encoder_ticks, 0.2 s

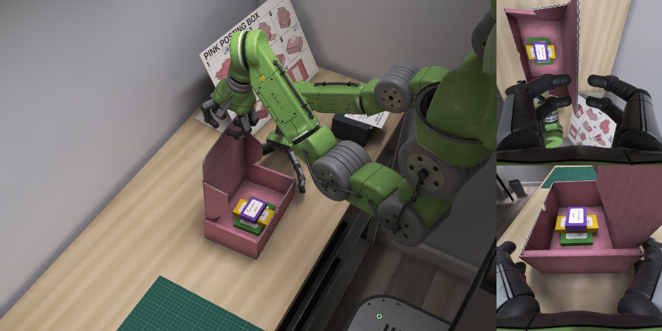R joints 4 12 40 13 94 -103 7, 516 -9 50, -7 88 -47, 100 7 -1, 126, tips 18 -95 132, 18 94 134, -18 95 134, -18 -95 134. L joints -15 7 63 58 55 -149 -103, 587 82 289, 26 2 -97, 96 6 26, 21, tips 18 18 131, 18 -18 131, -18 -18 131, -18 18 131. Torso joints 783. Base. Camera 13 943 1287, 34 -58 -74, -86 -51 0
2095,2188,2500,2198,3112,873,2125,126,18,-95,132,18,94,134,-18,95,134,-18,-95,134,1874,2127,2762,2704,2677,356,877,21,18,18,131,18,-18,131,-18,-18,131,-18,18,131,783,0,0,2048

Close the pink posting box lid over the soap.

2091,2188,2496,2200,3113,882,2120,126,18,-97,131,18,97,132,-18,98,132,-18,-97,132,1874,2129,2760,2702,2677,357,877,21,18,18,130,18,-19,131,-18,-19,131,-18,18,130,783,0,0,2048
